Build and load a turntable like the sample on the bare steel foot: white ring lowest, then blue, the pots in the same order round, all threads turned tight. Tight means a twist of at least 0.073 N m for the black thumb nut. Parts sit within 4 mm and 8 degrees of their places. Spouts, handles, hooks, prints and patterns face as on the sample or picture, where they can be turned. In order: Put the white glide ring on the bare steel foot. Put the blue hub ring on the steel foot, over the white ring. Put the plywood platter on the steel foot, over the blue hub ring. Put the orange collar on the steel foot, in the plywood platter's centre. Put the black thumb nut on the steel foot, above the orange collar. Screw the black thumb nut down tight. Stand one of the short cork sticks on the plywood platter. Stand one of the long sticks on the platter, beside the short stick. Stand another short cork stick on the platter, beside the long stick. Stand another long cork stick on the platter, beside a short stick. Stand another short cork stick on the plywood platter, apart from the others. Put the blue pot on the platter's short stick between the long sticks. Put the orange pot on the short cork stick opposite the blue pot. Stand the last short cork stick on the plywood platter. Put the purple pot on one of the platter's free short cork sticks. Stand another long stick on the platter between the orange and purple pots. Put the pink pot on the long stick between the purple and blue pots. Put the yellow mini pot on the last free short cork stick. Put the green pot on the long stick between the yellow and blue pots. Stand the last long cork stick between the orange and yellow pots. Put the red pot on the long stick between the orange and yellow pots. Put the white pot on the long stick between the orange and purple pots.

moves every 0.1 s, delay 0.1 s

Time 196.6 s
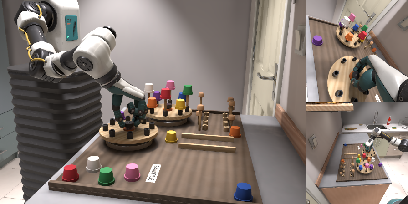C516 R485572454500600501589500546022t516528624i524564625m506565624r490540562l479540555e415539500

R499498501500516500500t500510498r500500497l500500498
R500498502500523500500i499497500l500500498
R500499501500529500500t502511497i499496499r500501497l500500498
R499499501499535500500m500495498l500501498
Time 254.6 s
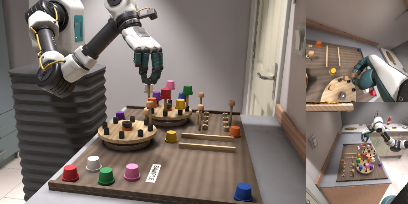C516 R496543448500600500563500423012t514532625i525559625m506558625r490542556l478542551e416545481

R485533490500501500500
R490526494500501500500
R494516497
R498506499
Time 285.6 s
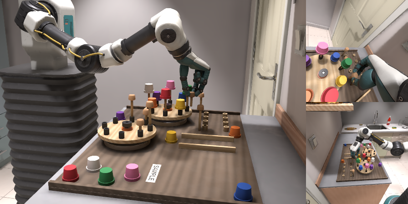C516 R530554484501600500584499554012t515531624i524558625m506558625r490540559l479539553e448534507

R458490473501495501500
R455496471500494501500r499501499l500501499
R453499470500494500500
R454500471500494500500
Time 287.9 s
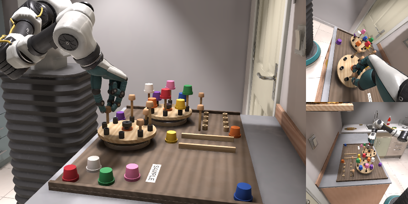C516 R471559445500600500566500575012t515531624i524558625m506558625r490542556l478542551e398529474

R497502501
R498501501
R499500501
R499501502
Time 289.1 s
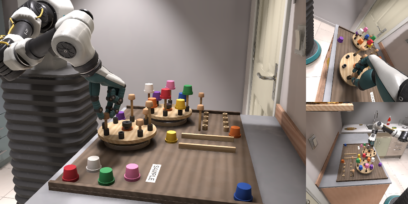C516 R470563444500600499566501575012t515531624i524558625m506558625r490542556l478542551e397530474

hold
hold
hold
hold
hold
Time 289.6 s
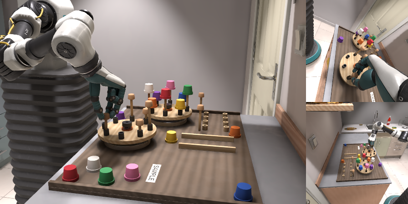C516 R471563444500600499566501575012t515531624i524558625m506558625r490542556l478542551e397530474

R500499502
hold
hold
R499499503500500499500t501513496i498494498m500493497
R498500503500500497500t501516495i498493497m500492496r500501500
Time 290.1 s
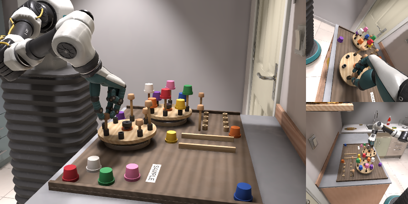C516 R471563445500600499566501575012t515531624i524558625m506558625r490542556l478542551e397530474

R496502501502500496500
R495503500504500495500t501516495m500491496
R496504499504500494500
R496506499504500494500
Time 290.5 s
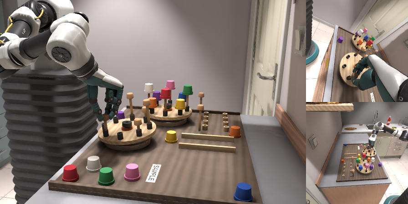C516 R470564444506600502566494575011t515532624i523558625m507558625r490543556l478542551e391527472

R497507500
R499509501
R501508501
R501508502
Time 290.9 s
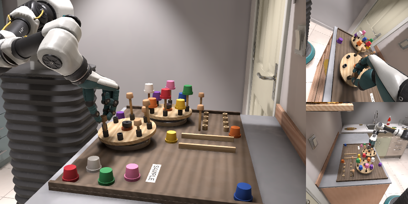C516 R469565444511599505566489574011t515531624i523558624m507557625r490543556l478542551e390527472

R501508502
hold
hold
R501509502t502520493i499493498m499491496
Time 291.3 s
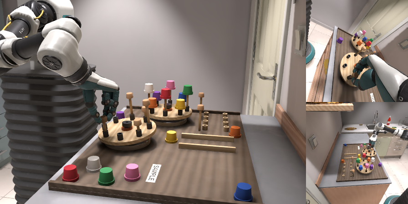C516 R469565444511599505566489574011t515531624i523558624m507557625r490543556l478542551e390527472

R502512502t503524491i498491497m499489495
R502514503t503525491i498490497
R502516503
R502518503
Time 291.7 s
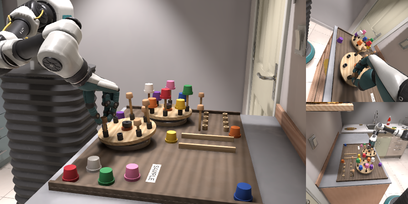C516 R469566444511599505566489574011t515532624i523558625m507557624r490543556l478542551e391528473

R503519503
R503517502
R502515502
R502516503
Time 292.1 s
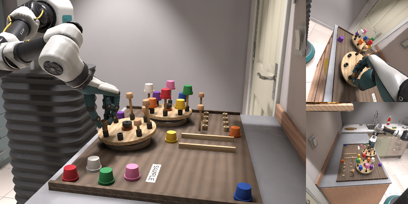C516 R469568444511599504566489574011t515532624i523557625m507557624r490543556l478542551e391529473

hold
hold
R501512501
R501508501
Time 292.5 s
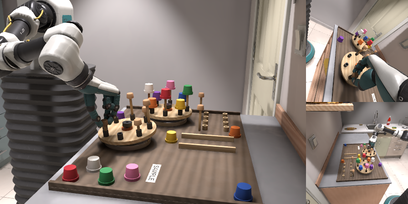C516 R469568444511599504566489574011t515532624i524557625m507557624r490543556l478542551e391529473

R501505501
R500501501
R501499503499500503500
R502497504497500505500t502518494i498492497m499491496
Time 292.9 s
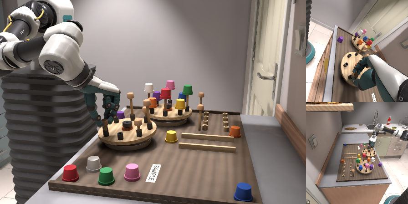C516 R469567444509599504566491574011t515532624i524558625m507558625r490543556l478542551e391528473

R503496505496500505500t501506498i499497499m499497498
R503496504496500505500t500499500i500501500m500501500
R502496503t500497500i500503500m500503500
R501496502499500502500t500495500i500505500m501505500
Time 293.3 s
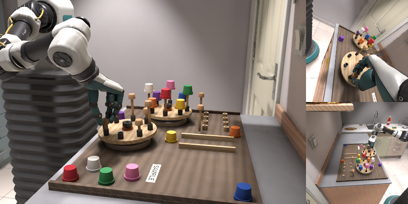C516 R470566445503600500566498575015t515530624i524560625m507559625r490543556l478542551e394530474

R500497502499500501500t500491500i500512500m500512500r500498503l501498502
Rt500494500m500511500r500499503l500499503
R498498501t500497500i500506500m499507500r500498506l501498505
Rm499501500r500499504l500499503
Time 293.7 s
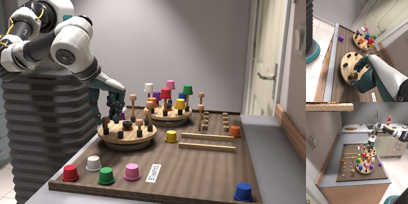C516 R470566445502600499566499575033t515523624i524571625m507571625r490542560l478540554e395530474

Rt500497500i500503500m499503500r500500502
R501495501500502500500r500500502l500500502
R503492499500504500500
R506490496500508500500r500500502
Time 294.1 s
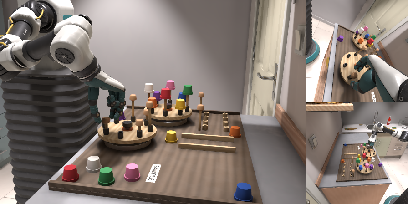C516 R471564444502600499569499573038t515520624i524573625m506574625r490541563l478540557e395530474

R509490494500512500500r500500502l500500502
R512490493500515500500
R514492491500517500500
R515493490500519500500r500499501l501500501
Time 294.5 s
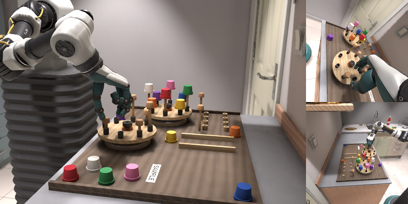C516 R476561440501600499583499556039t515520624i524574625m506574625r490541565l478540559e398530474

R515493490500519500500
R515494490499518500500
R515495490499519500500
R515498490500519500500
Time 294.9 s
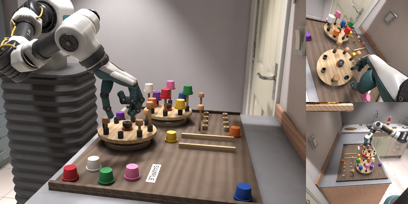C516 R483559435501600499595500530039t515520624i524574625m506574625r490540566l479539560e402532476

R514499490500518500500
R513500492500517500500
R512501493499515500500
R508501495499511500500
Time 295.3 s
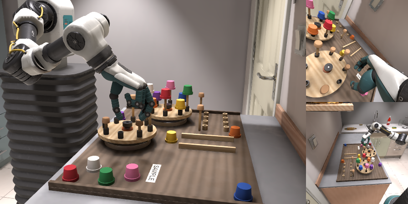C516 R489560431500600500600500505039t515520624i524574625m506574625r490540566l479539560e408535478

R505500497499507500500
hold
hold
R499498501500500500500
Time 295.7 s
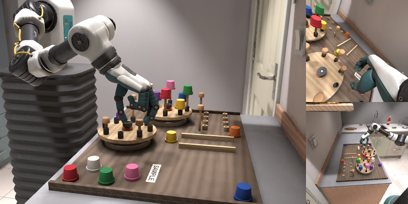C516 R491561430500600499600500498039t515520624i524574625m506574625r490540566l479539560e410536479

hold
R499498502
hold
B500497501
B500492504
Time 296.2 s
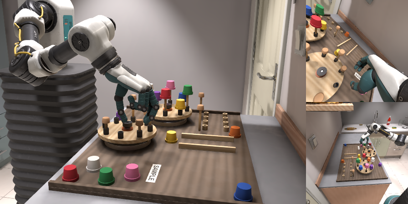C516 R491561430500600499600500498039t515520624i524574625m506574625r490540566l479539560e410536479

B499486508
B499481511
B499475514
B500471516
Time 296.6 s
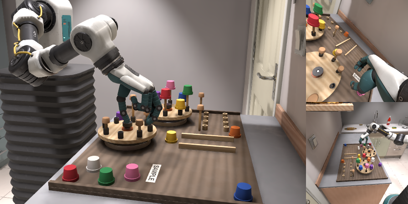C516 R494561426500600499600500501039t515520624i524574625m506574625r490540566l479539560e412535472

B500466519
B499462521
B499459523
B499456524
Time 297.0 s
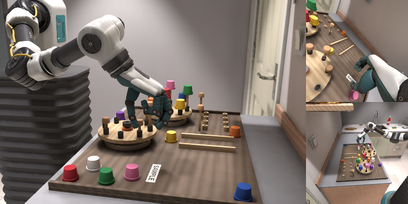C516 R500561417500600499600500507039t515520624i524574625m506574625r490540566l479539560e417535458

B499454525
B500453526
B500453527
B499453527
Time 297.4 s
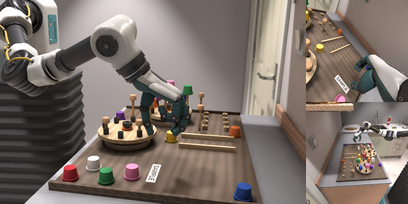C516 R510561406500600499599500515039t515520624i524574625m506574625r490540566l479539560e423536440

B499453526
B500454525
B500456524
B499459523
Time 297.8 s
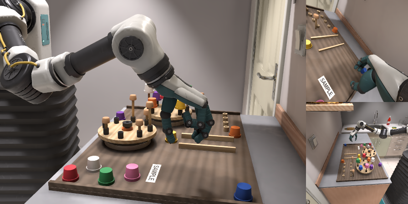C516 R521561396500600499597500523039t515520624i524574625m506574625r490540566l479539560e431536423

B499462521
B499465520
B500470517
B500474514
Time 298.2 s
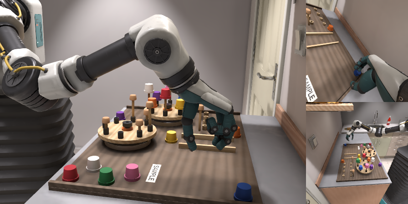C516 R530561388500600499596500529039t515520624i524574625m506574625r490540566l479539560e439536410

B499480511
B499485509
B500490505
hold
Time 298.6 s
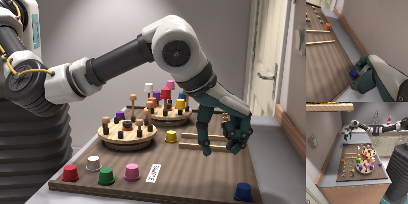C516 R534561385500600499595500532039t515520624i524574625m506574625r490540566l479539560e442536405

hold
hold
hold
hold
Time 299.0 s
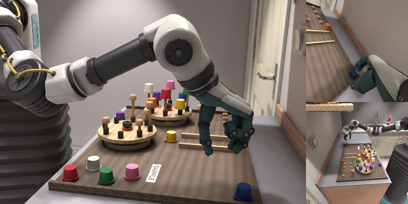C516 R535560385500600499595500532039t515520624i524574625m506574625r490540566l479539560e442536405

hold
R501500500500502500500
R503501501500504500500
R507504500500507500500
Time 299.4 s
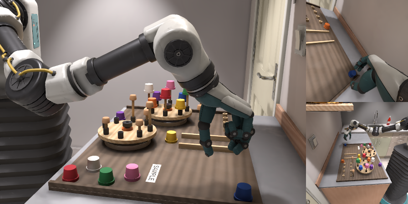C516 R535561384500600499595500530039t515520624i524574625m506574625r490540566l479539560e443536405

R510507498500511500500
R513511498500513500500
R514513498500514500500
R514512497500513499500
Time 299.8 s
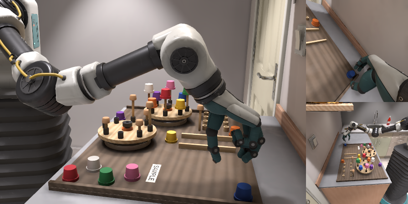C516 R541566383499600500599501514039t515520624i524574625m506574625r490540566l479539560e448538411

R512512498500512499500
R507508499499509500500
R504505500499505500500
R501501500
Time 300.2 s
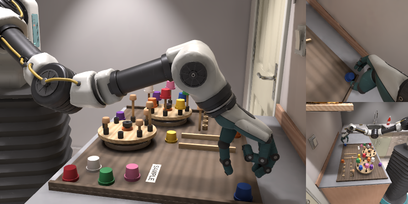C516 R546571382499600500600501498039t515520624i524574625m506574625r490540566l479539560e451539416

hold
hold
hold
R499498501500501500500
hold
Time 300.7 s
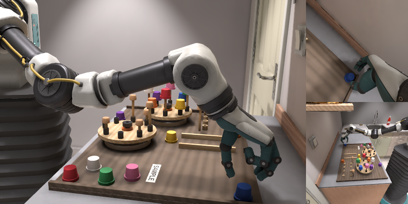C516 R546572382500600500600500497039t515520624i524574625m506574625r490540566l479539560e452539416

hold
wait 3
R498497501
hold
hold
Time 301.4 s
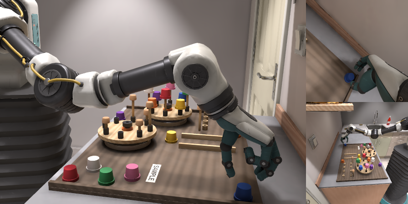C516 R546572382500600500600500496039t515520624i524574625m506574625r490540566l479539560e452539416

hold
R498504501
R498511501
R499514501
R499512501
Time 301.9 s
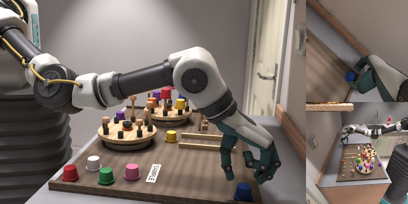C516 R546575382500600500600500496039t515520624i524574625m506574625r490540566l479539560e451540417

R498509501
R498506501t500504500i500496500m500496500
R498503501500500499500
R499501501t500504500i500496500m500496500
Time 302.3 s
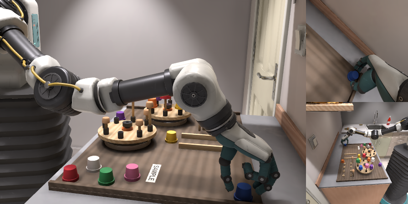C516 R546580382500600500600500497035t515522624i524572625m506572625r490540566l479539560e451541417

Rt500503500i500496500m500496500
Rt500503500i500496500m500496500
R498498501t500503500i500496500m500496500
Rt500503500i500496500m500496500
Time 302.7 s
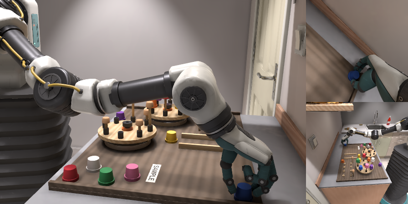C516 R546580381500600500600500496027t515525624i524567625m506567625r490540566l479539560e451541417

Rt500499500i500501500m500496500
Rt501500500i500499500m501500500
Rt501505499i500498499m500499499r500500499l500500499
Rt500507499r500500497l500500497
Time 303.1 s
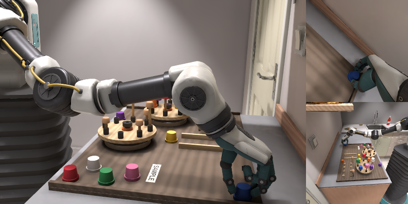C516 R546580381500600500600500496026t515524624i524566625m506565625r490540566l479539560e451541417

R498497502t500505499
R498492502r500500497
R496485503500499499500i499497500r500501498l500501498
R492477510500496499500r500501498
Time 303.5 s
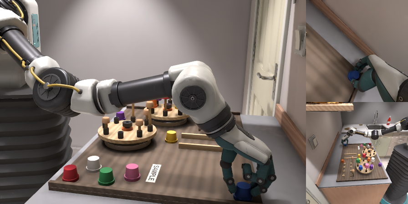C516 R546579382501600500600499497025t515526624i524566625m506565625r490540563l479540557e450541416

R487474519500493500500r500501498l500501498
R482473529500489500500t500505499
R477475537500486500500t500506499i500496499m500497499r499501498
R475478540500486500500l500500498
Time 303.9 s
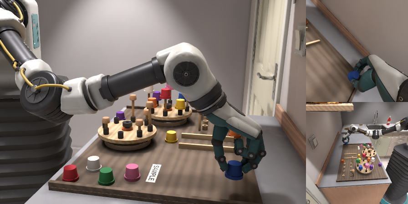C516 R540568391501600500600499510025t515526624i523566626m506565625r490541560l478541555e441544410

R474479542501485501500t500507499r500501498
R474479542501484501500
R474479542501484501500i499496499
R474479543501485500500r500500499
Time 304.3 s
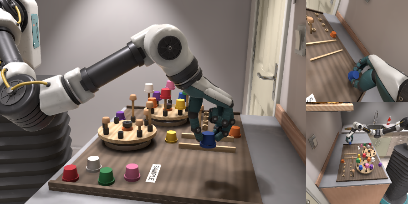C516 R529560409501600500595499532024t515527624i524565625m506565625r490542558l478541553e433543403

R474479543501485500500
R474479543500484501500
R475479542500484501500
R476479542501485500500
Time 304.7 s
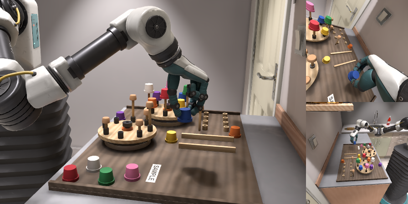C516 R518552427501600499585500553024t515527624i524566625m506565625r490542558l478541553e430541400

R475479542501485500500
R475482543501484500500
R475486543501484500500
R476496541500485501500
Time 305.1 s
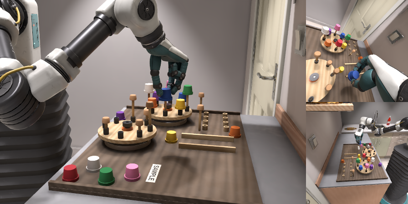C516 R507544445501600500570499571024t515527624i524566625m506565625r490542558l478541553e432543403

R478507538500486501500t501506499m500498500
R483518531500489500500t501505499
R486524523500492500500i500497499r500500501
R491521515501495500500l501500501
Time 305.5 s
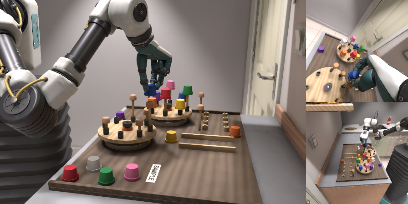C516 R499549460501600500556500583024t515526624i524566625m506565625r490542558l478541553e433554413

R495514508500497500500
R498506504
hold
hold
